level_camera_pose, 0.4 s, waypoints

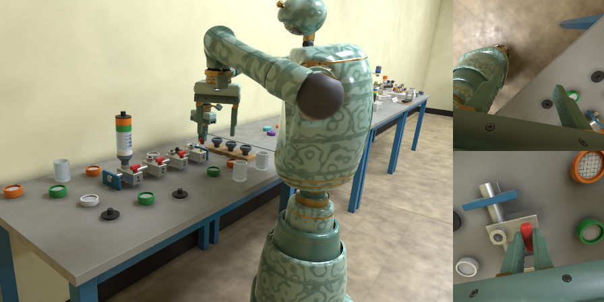R -83 422 1503, 0 100 -1, 79 0 -62, 13. L -14 225 884, 0 100 0, -99 0 12, 74. Base. Camera 542, 2 30 95, 100 -5 0
R479606626500600499579500438013 L496556471500600500401500512074 B500500500

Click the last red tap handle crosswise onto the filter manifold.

R479608624500600500578500438008 L496556471501600500401501512074
